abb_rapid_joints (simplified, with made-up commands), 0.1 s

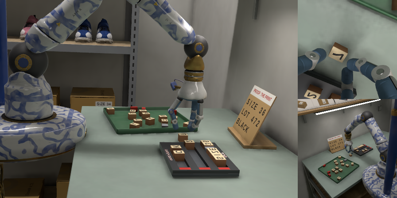R joints 6 37 4 94 -3 49 1, 557 -22 51, 0 0 -100, 100 -2 0, 24, tips 0 -43 146, 7 4 147, -8 4 147. Torso joints 537. Base. Camera 259 -1115 372, 14 97 -21, 99 -14 5
MoveAbsJ [5.6,36.8,4.2,94.4,-3.4,49.1,1.0], v10, fine, tool0;
g_MoveTo 24.2;
Set_thumb [0.0,-43.5,146.4];
Set_index [7.2,3.8,147.1];
Set_middle [-7.6,4.2,147.0];
Set_torso [536.6];
Set_base [0.0,0.0,0.0];

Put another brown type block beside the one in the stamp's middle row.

MoveAbsJ [5.6,37.3,4.2,94.4,-3.5,48.7,1.0], v20, fine, tool0;
g_MoveTo 23.8;
Set_thumb [0.0,-43.3,146.0];
Set_index [6.6,3.8,146.8];
Set_middle [-6.9,4.2,146.7];
Set_base [-0.1,0.0,0.0];
